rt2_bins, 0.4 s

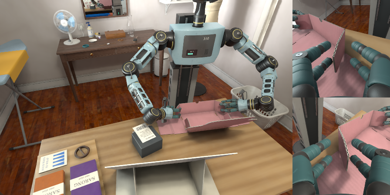R 369 -178 835, -55 73 -40, 69 67 28, 37, tips 19 -26 131, 19 26 131, -19 26 131, -19 -27 131. L 355 125 837, -49 -77 -40, -74 61 -28, 36, tips 19 26 131, 19 -26 131, -19 -26 131, -19 26 131. Base. Camera 1134 -413 1520, -80 6 -60, 9 100 -2

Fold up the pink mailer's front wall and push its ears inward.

0 135 105 133 128 131 92 170 128 128 128 128 128 128 128 128 128 128 128 128 133 151 133 127 131 165 169 128 128 128 128 128 128 128 128 128 128 128 128 128 128 128
